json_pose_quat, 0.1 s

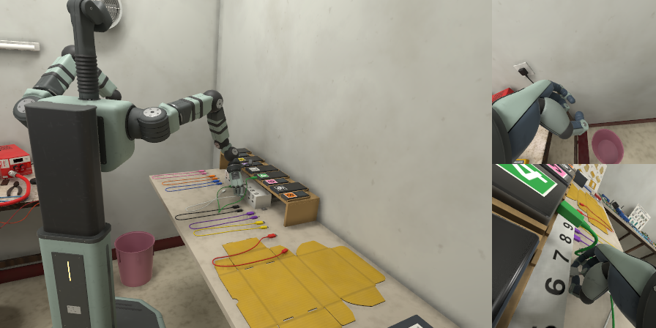R 313 -521 22, 3 -20 -98, -98 -17 1, 0, tips 5 31 88, 16 49 92, 6 38 53, -8 36 47. L 595 136 201, 41 -29 -87, -57 -82 0, 11, tips 15 -23 90, 14 -56 91, 6 -36 62, -8 -34 55. Base. Camera -1002 -581 647, 94 4 -33, 7 -99 8
{"right": {"position": [0.313, -0.521, 0.022], "rotation": [0.070, 0.762, -0.639, 0.075], "gripper": 0.000, "thumb": [0.005, 0.031, 0.088], "index": [0.016, 0.049, 0.092], "middle": [0.006, 0.038, 0.053], "ring": [-0.008, 0.036, 0.047]}, "left": {"position": [0.595, 0.136, 0.201], "rotation": [0.079, 0.921, -0.291, 0.247], "gripper": 0.011, "thumb": [0.015, -0.023, 0.090], "index": [0.014, -0.056, 0.091], "middle": [0.006, -0.036, 0.062], "ring": [-0.008, -0.034, 0.055]}, "base": [0.000, 0.000, 0.000]}

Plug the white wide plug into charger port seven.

{"right": {"position": [0.321, -0.526, 0.021], "rotation": [0.070, 0.749, -0.653, 0.087], "thumb": [0.018, 0.052, 0.074], "index": [0.021, 0.026, 0.074], "ring": [-0.008, 0.036, 0.048]}, "left": {"position": [0.596, 0.135, 0.201], "rotation": [0.079, 0.921, -0.291, 0.246], "thumb": [0.015, -0.022, 0.090], "index": [0.015, -0.056, 0.091], "ring": [-0.008, -0.033, 0.055]}}
